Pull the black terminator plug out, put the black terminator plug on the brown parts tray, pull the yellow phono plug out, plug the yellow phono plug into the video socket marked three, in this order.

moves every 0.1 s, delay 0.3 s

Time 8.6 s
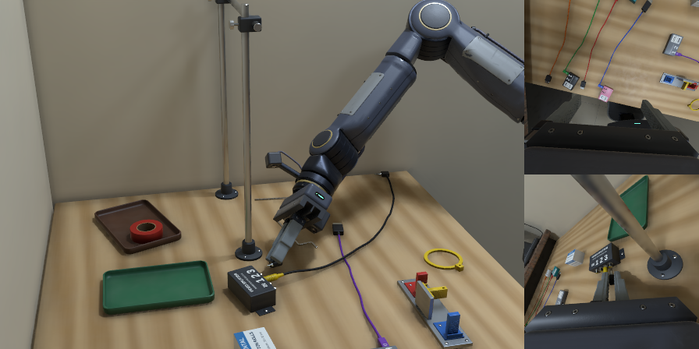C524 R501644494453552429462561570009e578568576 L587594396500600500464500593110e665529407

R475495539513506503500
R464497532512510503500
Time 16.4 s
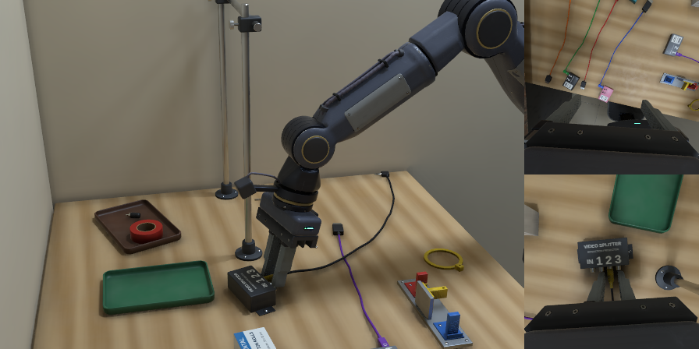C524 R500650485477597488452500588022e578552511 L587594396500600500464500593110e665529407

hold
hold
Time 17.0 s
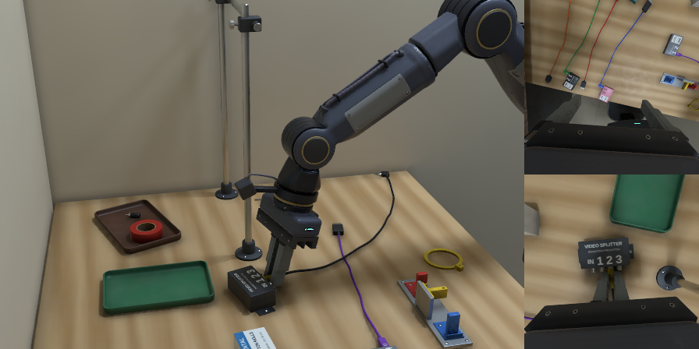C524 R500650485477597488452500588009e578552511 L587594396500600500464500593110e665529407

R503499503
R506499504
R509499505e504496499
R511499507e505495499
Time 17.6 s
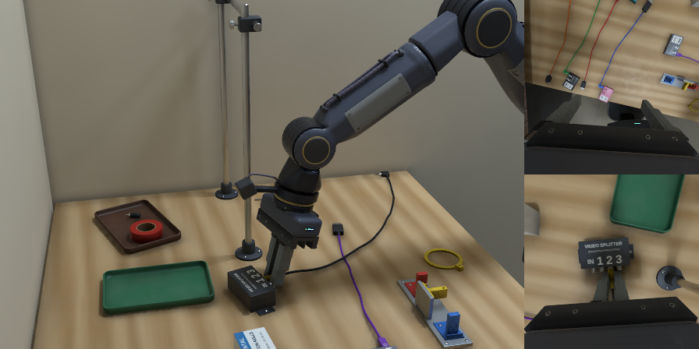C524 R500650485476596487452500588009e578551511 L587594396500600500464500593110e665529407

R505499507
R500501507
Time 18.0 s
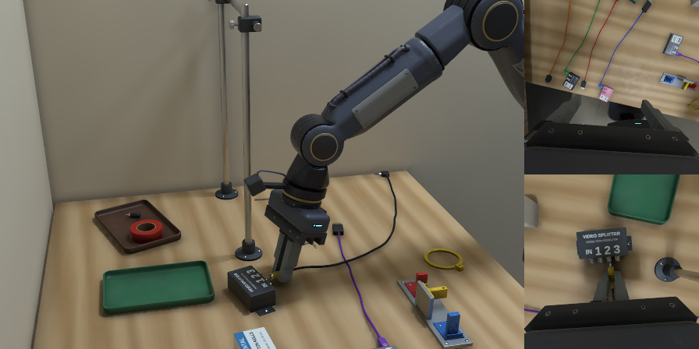C524 R504649487477596488452500588009e580549512 L588594396500600500464500593110e665529407

R498499504
R499499502
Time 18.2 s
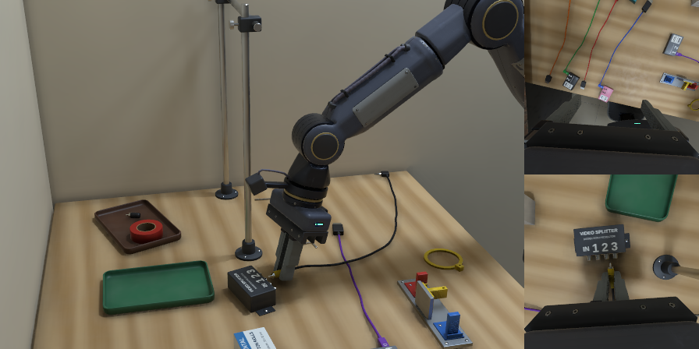C524 R504650489477597488452500588009e580549513 L587594396500600500464500593110e665529407

hold
hold
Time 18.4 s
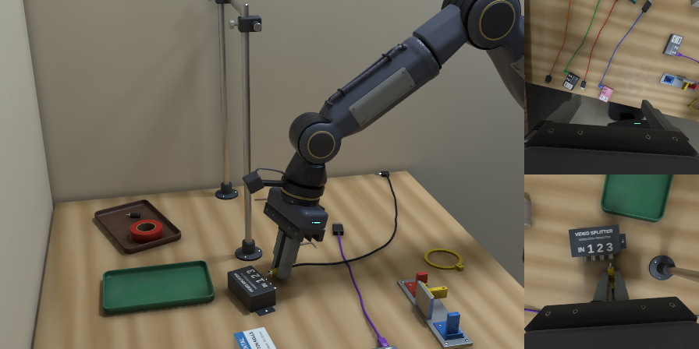C524 R503650490477597488452500588009e580549514 L587594396500600500464500593110e665529407

R499500499
R497500498
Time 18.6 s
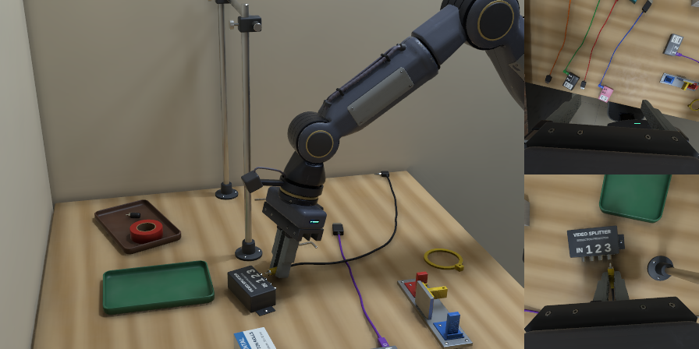C524 R503650490477597488452500588009e579549514 L587594396500600500464500593110e665529407

R495499496
R494498496
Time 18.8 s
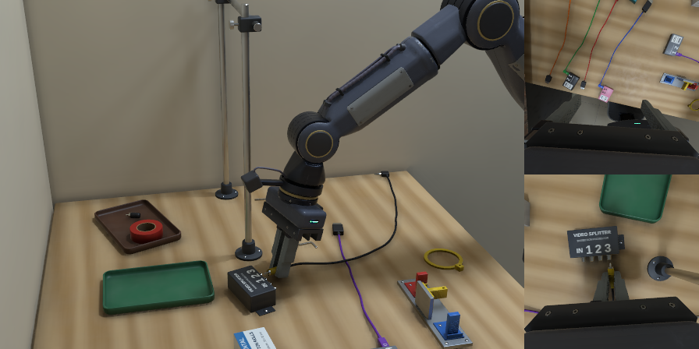C524 R503650490477597488452500588009e579549514 L587594396500600500464500593110e665529407

R494499496
R493498496499500501500
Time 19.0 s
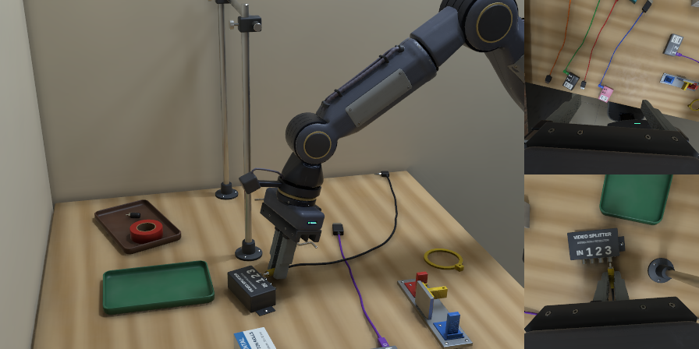C524 R501650490477597488452500588009e579550513 L587594396500600500464500593110e665529407

R493498496
R491498495
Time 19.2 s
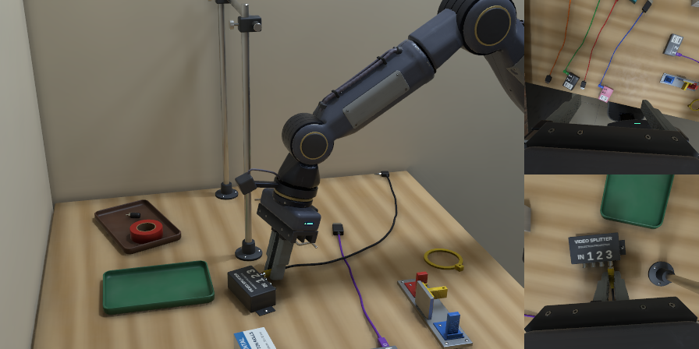C524 R500650489478597488452500588009e578551513 L587594396500600500464500593110e665529407

R489498495
R488498494
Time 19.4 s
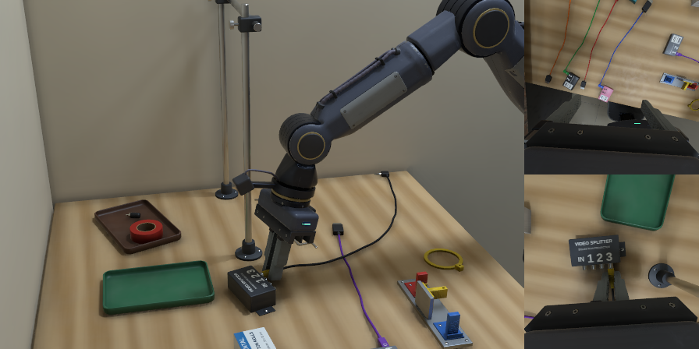C524 R500650488478597488452500588009e577552512 L587594396500600500464500593110e665529407

R487498494
R489497494
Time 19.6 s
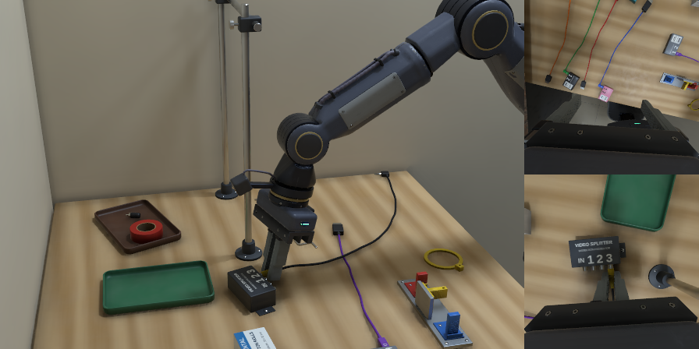C524 R499650488479597488452500588009e577553512 L587594396500600500464500593110e665529407

hold
R489497495
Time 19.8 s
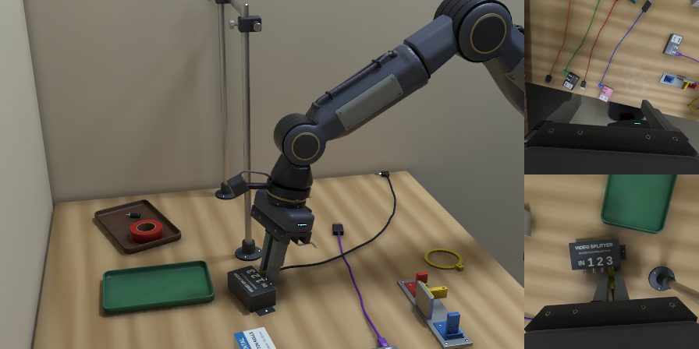C524 R498650488480597488452501588009e576554512 L587594396500600500464500593110e665529407

hold
R490497495
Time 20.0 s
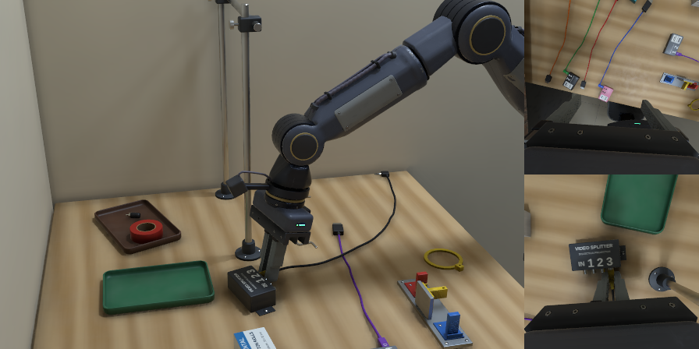C524 R498650488480597488452501588009e576554511 L587594396500600500464500593110e664529407

hold
R492497496
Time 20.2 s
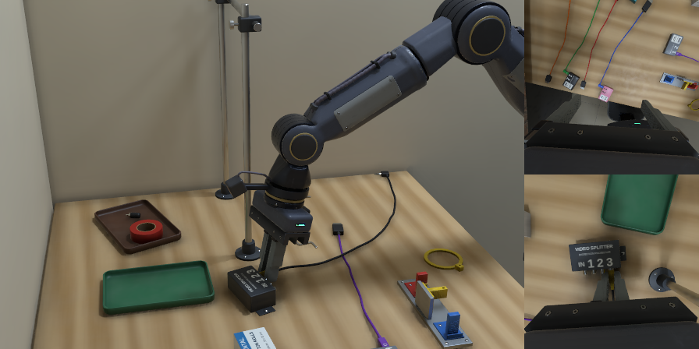C524 R498650488480597488452501588009e575554511 L588594396500600500464500593110e665529407

R493498497
R496498498
R499498499
R501498500
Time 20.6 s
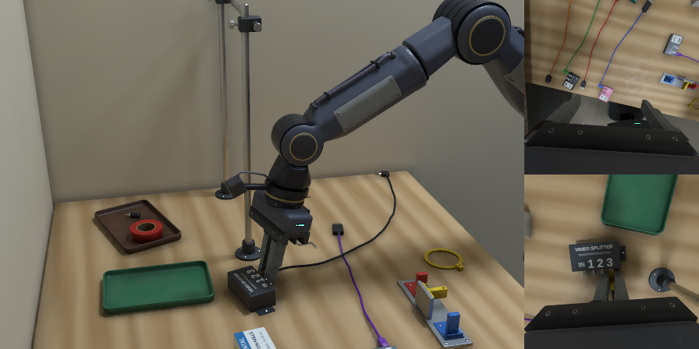C524 R498650488480597488452501588009e576554511 L587594396500600500464500593110e665529407

R502499501
hold
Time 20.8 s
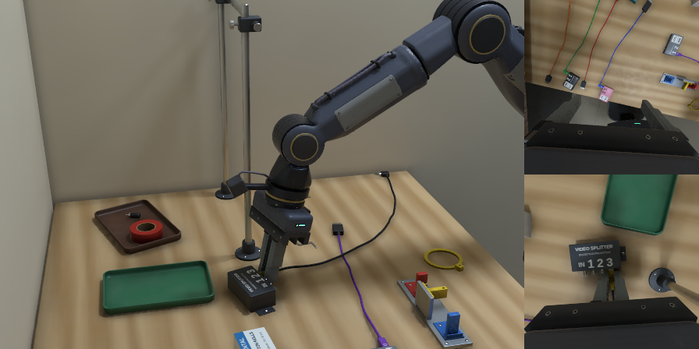C524 R498650487479597488452500588009e576554512 L587594396500600500464500593110e664529407

hold
hold
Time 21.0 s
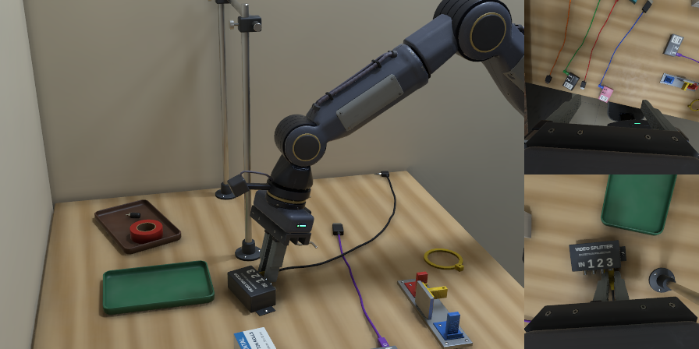C524 R498650487478597488452500588009e576553512 L587594396500600500464500593110e664529407

R502498501500500501515
hold
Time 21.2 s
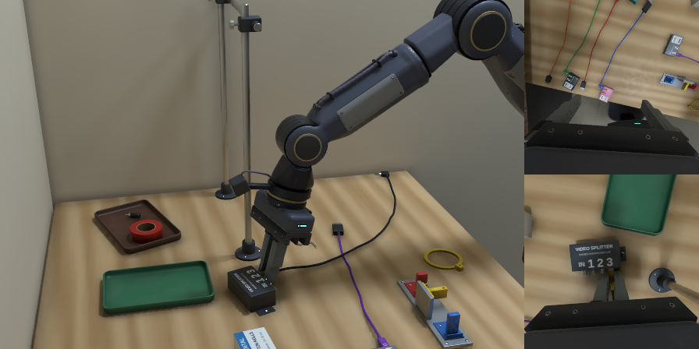C524 R498650487477596487452500588009e577553512 L587594396500600500464500593110e665529407

hold
hold
hold
